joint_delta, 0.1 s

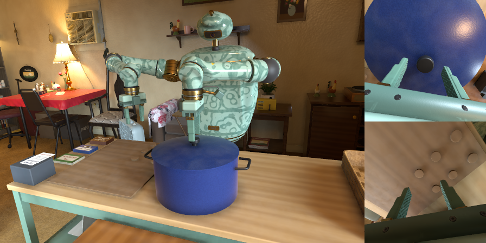R joints 132 66 -123 125 127 -96 26, 407 -302 971, 0 0 -100, -84 54 0, 58. L joints 104 9 -89 61 130 -115 5, 596 50 996, 1 0 -100, 100 9 1, 68. Torso joints 279. Base. Camera 1365 323 1282, -89 -36 -28, -36 93 -5

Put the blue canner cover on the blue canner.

R500500500500500500501500 L544549498582559466554512 B500500500
